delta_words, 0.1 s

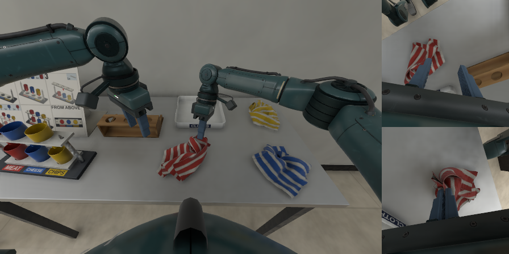R 36 379 363, -14 92 -37, -33 -39 -86, 3. L -143 269 288, 0 100 0, -77 0 64, 52. Base. Head 0 43. Camera 477, 0 68 73, 100 0 0

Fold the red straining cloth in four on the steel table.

R right 1 up 26 away 1 tipaway 5 tipright 2 open 2 L right 0 tipaway 0
